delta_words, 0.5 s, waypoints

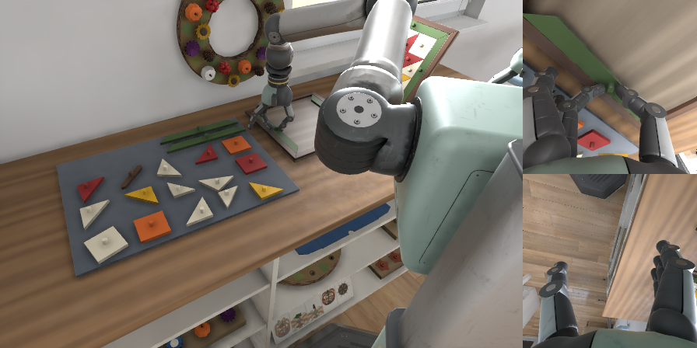R 600 399 699, 1 100 -1, -74 1 67, 126, tips 0 -75 145, 23 74 147, 0 74 147, -23 74 147. L 65 611 917, 2 100 0, 97 -2 -25, 14, tips 0 17 145, 23 -79 144, 0 -15 147, -23 -79 144. Base. Camera 646, 2 67 74, 100 -3 0

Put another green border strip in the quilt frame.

R right 0 tipaway 0 L up 2 open 9t500504500i500478485m500496500r500478485 B500500500
